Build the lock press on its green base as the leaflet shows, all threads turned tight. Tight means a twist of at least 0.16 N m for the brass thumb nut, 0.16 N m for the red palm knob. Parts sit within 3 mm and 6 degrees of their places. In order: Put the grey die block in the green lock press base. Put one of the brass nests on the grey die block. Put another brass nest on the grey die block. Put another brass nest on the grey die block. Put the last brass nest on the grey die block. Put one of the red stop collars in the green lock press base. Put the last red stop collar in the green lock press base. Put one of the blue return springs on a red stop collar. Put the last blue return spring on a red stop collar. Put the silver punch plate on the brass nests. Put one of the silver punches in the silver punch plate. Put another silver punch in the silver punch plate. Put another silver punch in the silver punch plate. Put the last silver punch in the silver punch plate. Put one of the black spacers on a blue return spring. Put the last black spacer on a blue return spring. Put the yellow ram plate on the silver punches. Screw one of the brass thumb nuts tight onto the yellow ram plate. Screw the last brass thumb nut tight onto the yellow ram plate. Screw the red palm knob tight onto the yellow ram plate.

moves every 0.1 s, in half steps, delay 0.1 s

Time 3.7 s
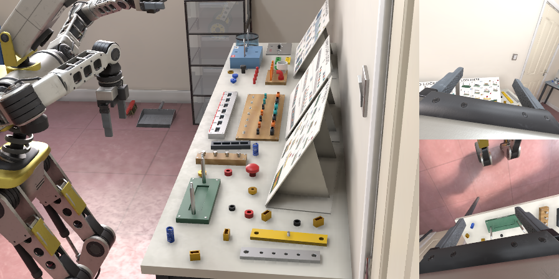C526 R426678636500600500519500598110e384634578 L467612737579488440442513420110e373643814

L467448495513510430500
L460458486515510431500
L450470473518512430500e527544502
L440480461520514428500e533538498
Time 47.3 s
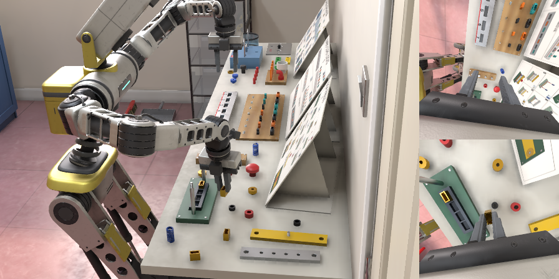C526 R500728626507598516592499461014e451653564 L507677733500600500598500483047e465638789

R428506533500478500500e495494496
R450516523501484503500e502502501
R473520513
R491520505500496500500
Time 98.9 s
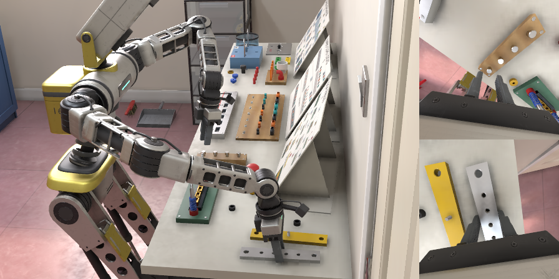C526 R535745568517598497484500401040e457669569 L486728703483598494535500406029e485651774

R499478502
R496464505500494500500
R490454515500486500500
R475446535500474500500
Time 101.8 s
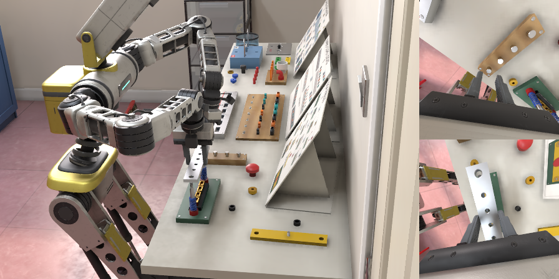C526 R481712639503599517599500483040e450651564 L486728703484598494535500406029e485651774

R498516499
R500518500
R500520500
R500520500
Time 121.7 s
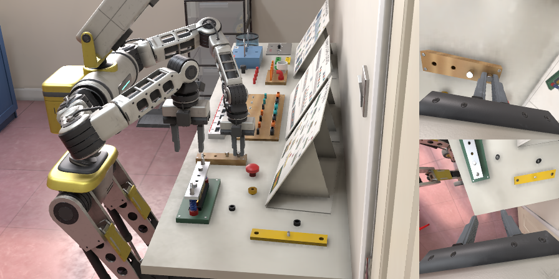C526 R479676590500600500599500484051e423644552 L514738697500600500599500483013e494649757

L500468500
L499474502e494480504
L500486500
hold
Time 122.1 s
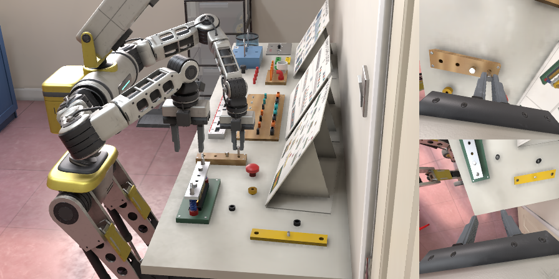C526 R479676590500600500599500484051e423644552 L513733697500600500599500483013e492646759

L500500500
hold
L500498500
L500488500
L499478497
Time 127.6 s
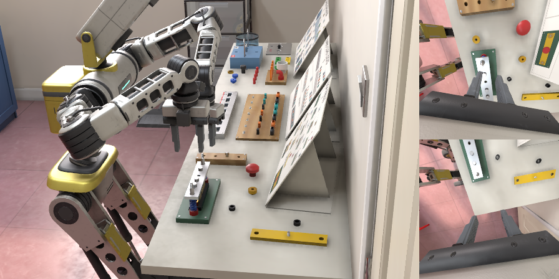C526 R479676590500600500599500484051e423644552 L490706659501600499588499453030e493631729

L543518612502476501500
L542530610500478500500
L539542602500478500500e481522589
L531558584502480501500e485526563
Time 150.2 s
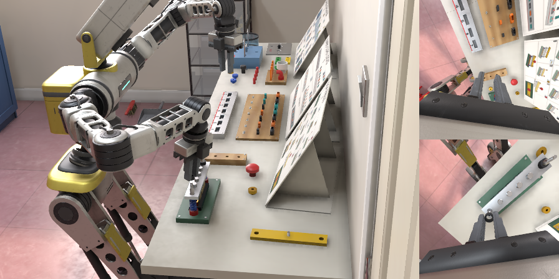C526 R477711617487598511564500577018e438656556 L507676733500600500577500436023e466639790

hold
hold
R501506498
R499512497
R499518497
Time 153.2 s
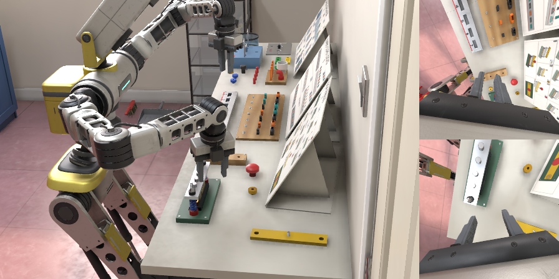C526 R494709609495598517597500526056e439655556 L507676733500600500577500436023e466639790

R561508473501568498500
R559510472499568497500e512498507
R559510472500568500500e517492511
R559510472500568500500
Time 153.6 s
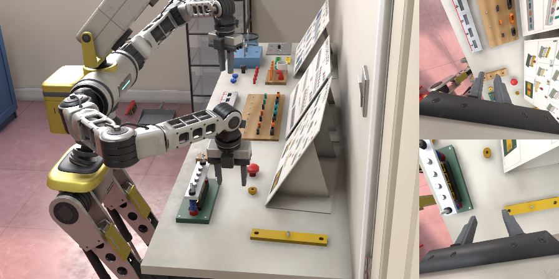C526 R508711603505598517597500474056e442655558 L507676733500600500577500436023e466639790

R557512471498568499500
R557514471498568499500
R557516471501570498500
R557520471501570498500
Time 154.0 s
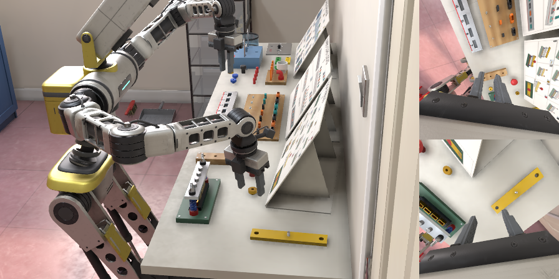C526 R520713597512599512571500430056e447655561 L507676733500600500577500436023e466639790

R557526471500568500500
R556530473500568500500
R554538474498568499500
R549546475498566499500
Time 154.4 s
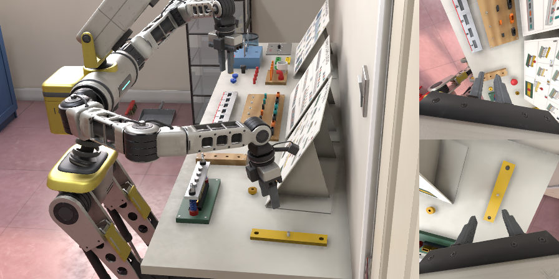C526 R533719591516599505526501403056e454657567 L507676733500600500577500436023e466639790

R541550480500558500500
R529550486501550498500
R516542492499536497500
R509532495498524499500
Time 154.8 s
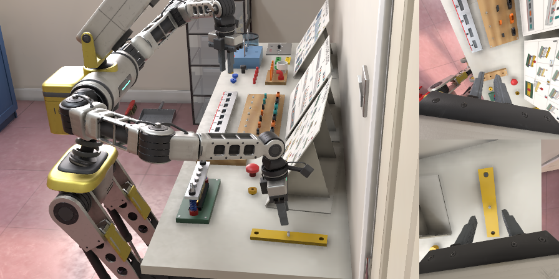C526 R541730587517599498485501401056e461662574 L507676733500600500577500436023e466639790

R503524499
R499520502
R497512503
R497504501500500500500
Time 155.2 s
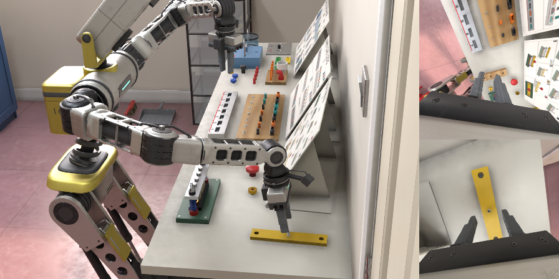C526 R541735587517599496478500403056e463665576 L507676733500600500577500436023e466639790

hold
hold
R504518500
R507536499
R507544499
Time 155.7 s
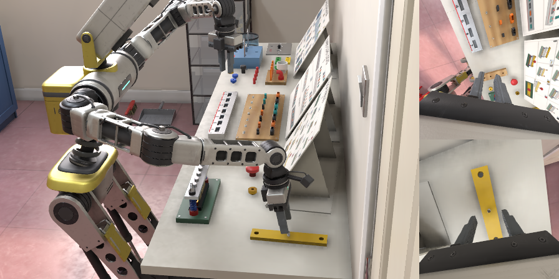C526 R541736587517598496477500403056e463666576 L507676733500600500577500436023e466639790

R507538499
R505524498
hold
R500502500
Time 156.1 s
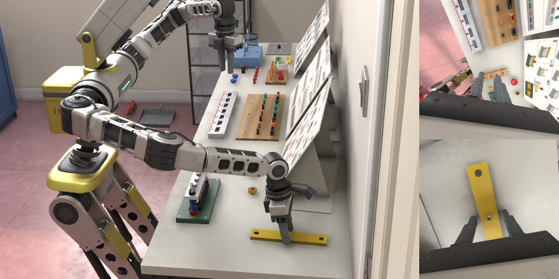C526 R543744587517599496478500403056e465670579 L507676733500600500577500436023e466639790

R500500500501500498460
R500500500500500500460
R500500500500500500461
hold
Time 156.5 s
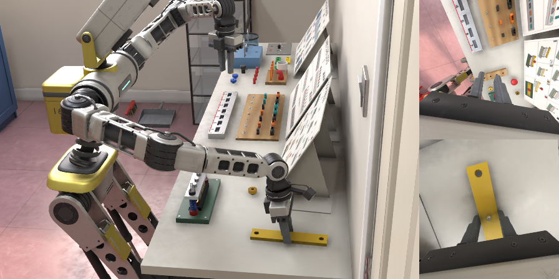C526 R543745587517598496478500403039e465671579 L507676733500600500577500436023e466639790

hold
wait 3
R500488500
R500474500
R493460506500492500500
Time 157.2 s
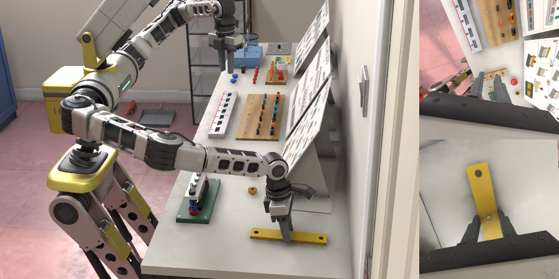C526 R543743587517598496478500403040e464670579 L507676733500600500577500436023e466639790

R485452516500480500500e486468477
R463444533500466500500e472458463
R442438552500454500500
R426440565500442500500
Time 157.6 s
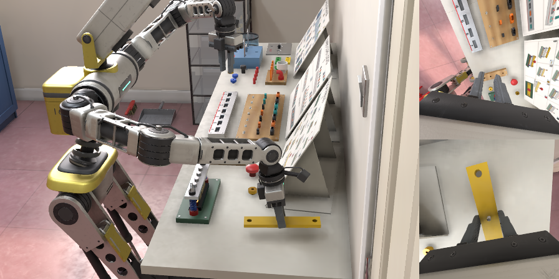C526 R537732592518598499497500400040e461664573 L507676733500600500577500436023e466640789

R414452573501434503500
R413456577502432501500
R414458575500430500500
R414460575499430502500
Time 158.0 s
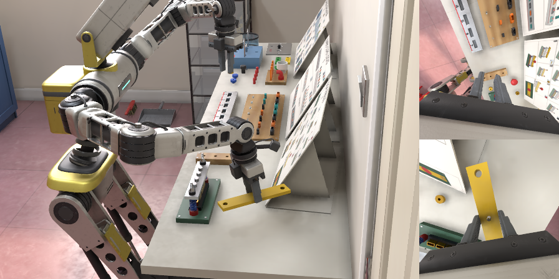C526 R519722607516598508544500410040e451657564 L507676733500600500577500436023e466639790

R414462575501430503500e481480488
R411460576502430501500e489478495
R409460575500432500500
R414462573499438502500
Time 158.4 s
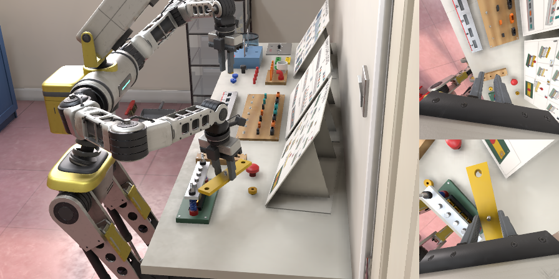C526 R499713624510598514583499444040e447653561 L507676733500600500577500436023e466639790

R421466567501446503500
R434480555502458501500
R450494542500470500500
R472508526499484502500
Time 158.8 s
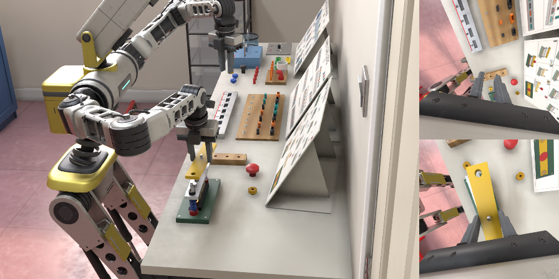C526 R484708636505598517597499478040e448650563 L507676733500600500577500436023e466639790

R489516511502492501500
R499518502
R500516500
R500510500
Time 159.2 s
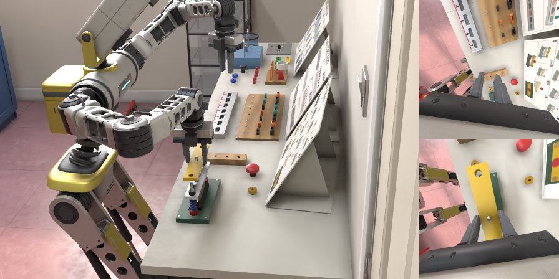C526 R481711638503598518599500483040e450652563 L507676733500600500577500436023e466639790

hold
hold
hold
R500504500
R498510499
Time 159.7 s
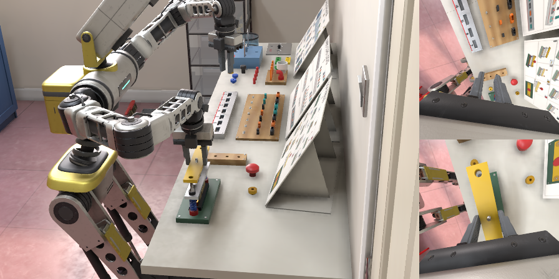C526 R481712639503598517599500483040e450653563 L507676733500600500577500436023e466639790

R498514499
R497516501e504500506
R499518502
R500518500
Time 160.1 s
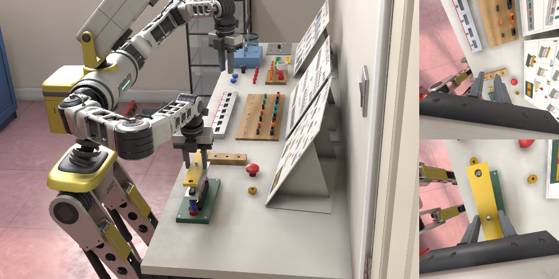C526 R481716639503598517599500483040e450653563 L507676733500600500577500436023e466639790

R501516498
R500514500
R500512500
R500512500
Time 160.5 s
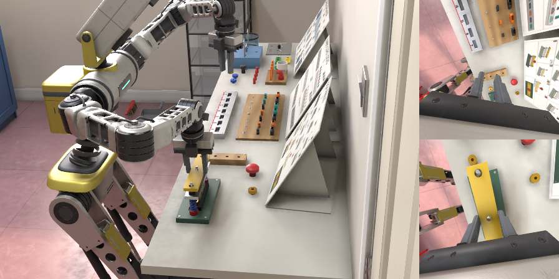C526 R481720639503598517599500483040e450655564 L507676733500600500577500436023e466639790

hold
hold
hold
R503498499
R507498499
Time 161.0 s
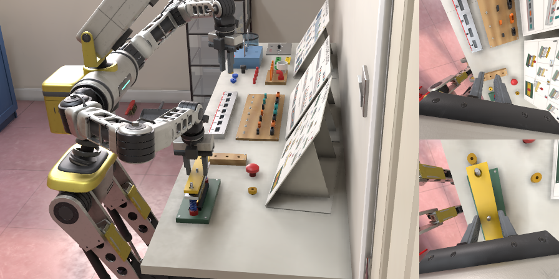C526 R481721638503598517599500483040e450656564 L507676733500600500577500436023e466639790

hold
hold
hold
R503498503
R499498508
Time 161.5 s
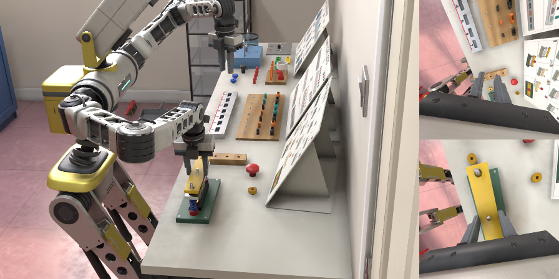C526 R481721638502598518599500483040e451656564 L507676733500600500577500436023e466639790

hold
hold
hold
R495498502
R491498501
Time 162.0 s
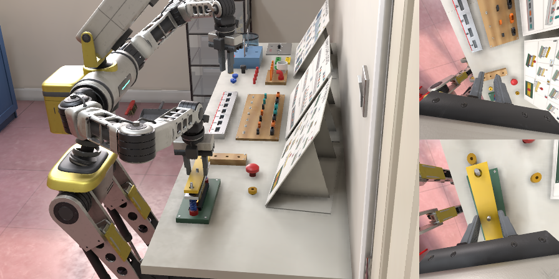C526 R481721639503598517599500483040e451656564 L507676733500600500577500436023e466639790

hold
hold
R495498496
R499498493
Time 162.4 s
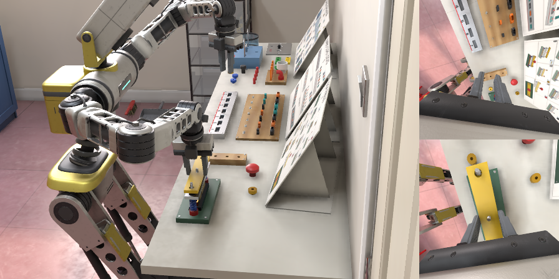C526 R481721639504598517599499483040e450656564 L507676733500600500577500436023e466639790

hold
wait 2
R499500497
R500500500
R502500501
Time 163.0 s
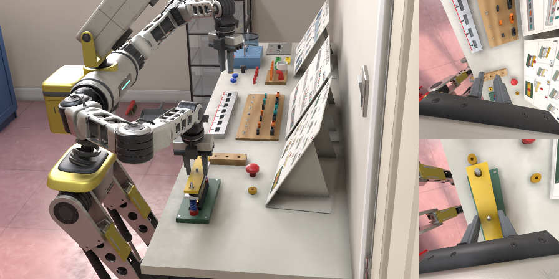C526 R481721638504598518599500483040e450656563 L507676733500600500577500436023e466639790

hold
hold
R499498497500498500500
R498498495500496500500
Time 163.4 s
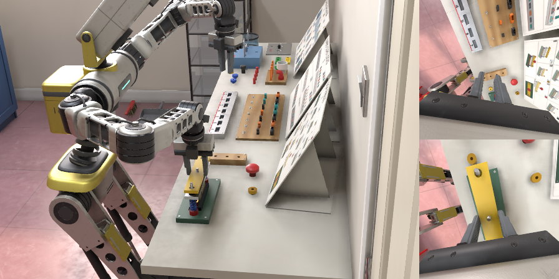C526 R481721638503598517599500483040e450656564 L507676733500600500577500436023e466639790

R499498497
R500498500498500499500
hold
hold
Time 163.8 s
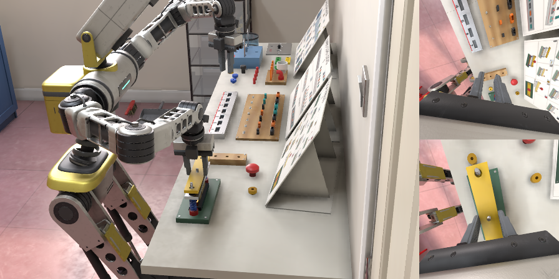C526 R481721638503598517599500484040e450656563 L507676733500600500577500436023e466639790

hold
R499500497
R500500496500498500500
R499500497
R500498500500500500500
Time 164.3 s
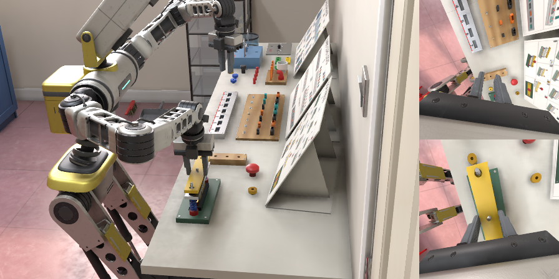C526 R481721638503598517599500484040e450656563 L507676733500600500577500436023e466639790

R499498502
hold
hold
R500500500
hold
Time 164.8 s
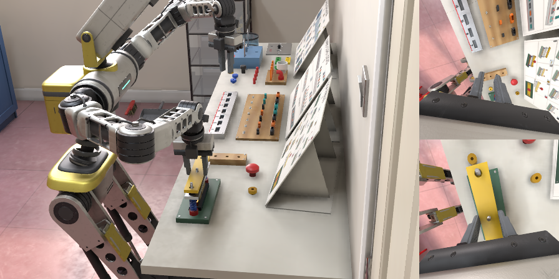C526 R481721639503598517599500484040e450656564 L507676733500600500577500436023e466639790

R502500496
R502498494500498500500
R501498498
R500498500498502499500
hold
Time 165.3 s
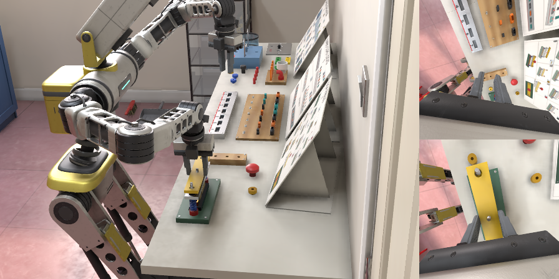C526 R481721638503598518599500484040e450656563 L507676733500600500577500436023e466639790

hold
R501500498500498500500
R502500494500496500500
R501498498500498500500
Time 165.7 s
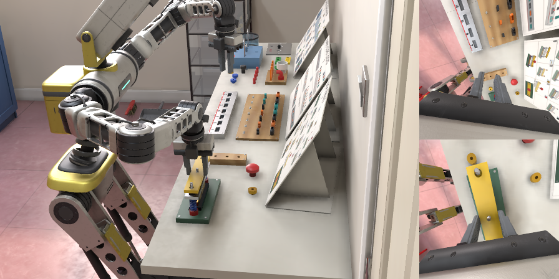C526 R481721638503598517599499483040e450656564 L507676733500600500577500436023e466639790

R500498500500502500500
hold
hold
R501500498
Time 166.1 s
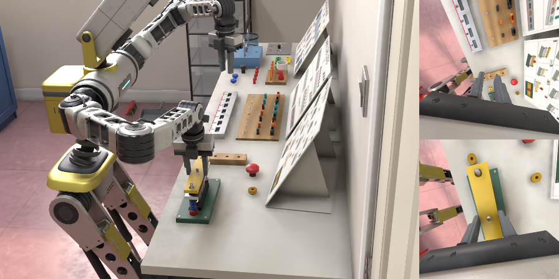C526 R481721638503598518599500483040e450656564 L507676733500600500577500436023e466639790

R502500494
R501498498
R499498502
hold
hold
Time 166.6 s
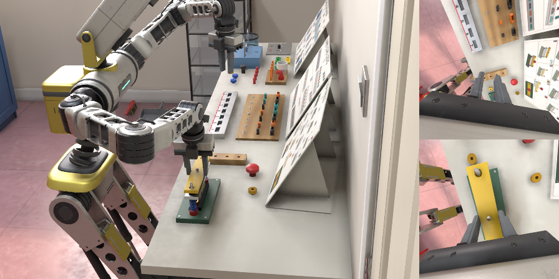C526 R481721638503598517599500483040e450656564 L507676733500600500577500436023e466639790

hold
R503498497500496500500
R504500495
R503500499
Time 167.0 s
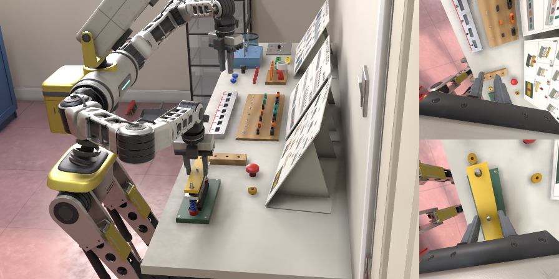C526 R481721638502598517599500484040e451656564 L507676733500600500577500436023e466639790

R500500500500500500500
hold
R499498502
hold
hold
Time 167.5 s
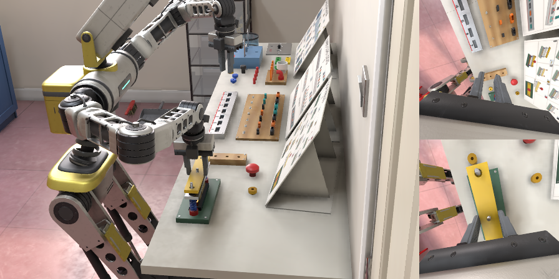C526 R481721639503598517599500484040e451656564 L507676733500600500577500436023e466639790

R502498496
R504498495500498500500
R503500499
R500500500499502497500
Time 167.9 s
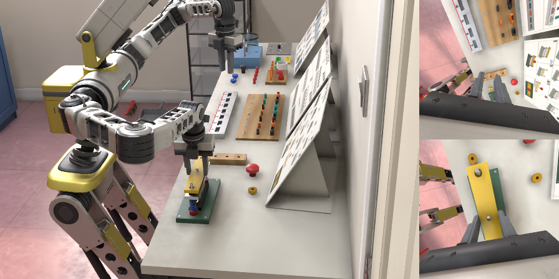C526 R481721638502598518599501484040e450656563 L507676733500600500577500436023e466639790

hold
hold
hold
R503498499500498500500
R504498495500496500500
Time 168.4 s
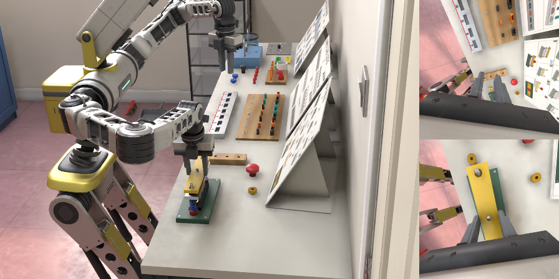C526 R481721638503598517599500483040e450656564 L507676733500600500577500436023e466639790

R503498499500498500500
R500500500498502499500
R499500502
hold
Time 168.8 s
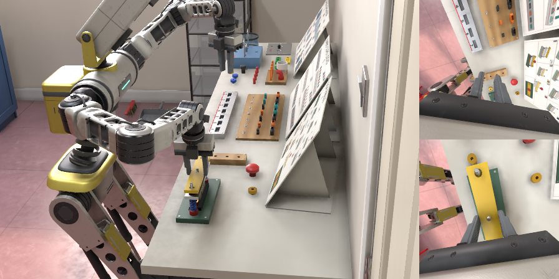C526 R481721638503598518599500484040e451656564 L507676733500600500577500436023e466639790

R500498500
hold
hold
R503498499500498500500
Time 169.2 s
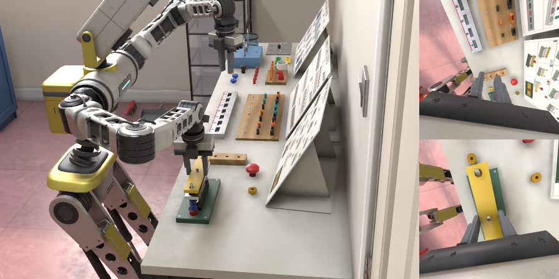C526 R481721638503599517599500483040e451656564 L507676733500600500577500436023e466639790

R505498498500496500500
R503498499
R500498500501500498500
Re499490502
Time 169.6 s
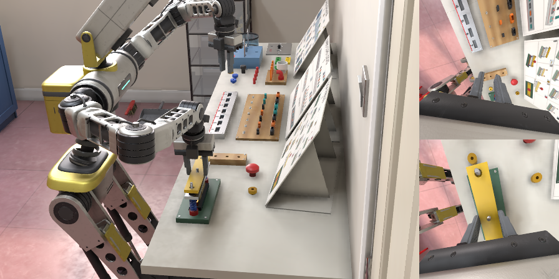C526 R481721638502598517599500484040e451656564 L507676733500600500577500436023e466639790

hold
hold
R500500500500500500500
hold
R503500499500498500500
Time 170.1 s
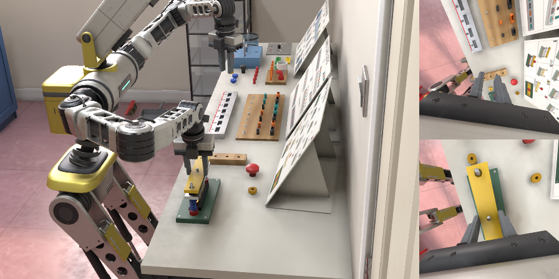C526 R481721638503598517599500484040e451655564 L507676733500600500577500436023e466639790

R505498498500496500500
R503498499500498500500
R500498500499502497500
hold
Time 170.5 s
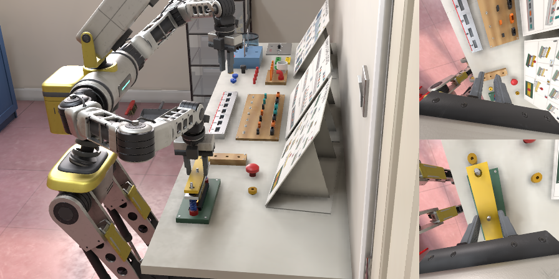C526 R481721638502598517599501484040e451655564 L507676733500600500577500436023e466639790

R499498502500500500500
hold
hold
R503500497
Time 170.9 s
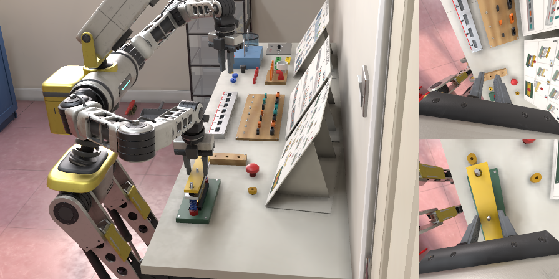C526 R481721639503598517599500484040e451655564 L507676733500600500577500436023e466639790

R506500496
R503498499
R500498500
hold
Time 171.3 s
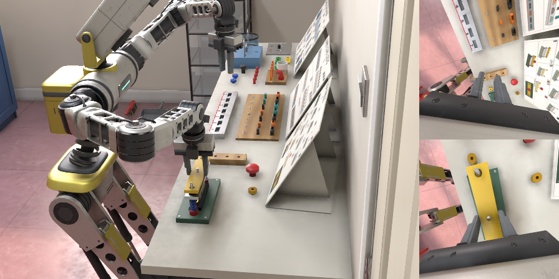C526 R481721638503598517599500484040e451655564 L507676733500600500577500436023e466639790

hold
R499500502500500500511
R499498502 L501502498
R498488499 L496510490500496500500
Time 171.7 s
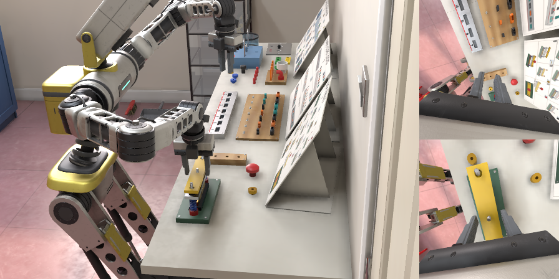C526 R481721639503598517599500484051e451655564 L507676733500600500577500436023e466639790

R499478497 L489520478500492500500
R499464497 L482538458500482500500
R499450493497500501500 L475558438500472500521
R499430476495500502500 L469570423500462500500
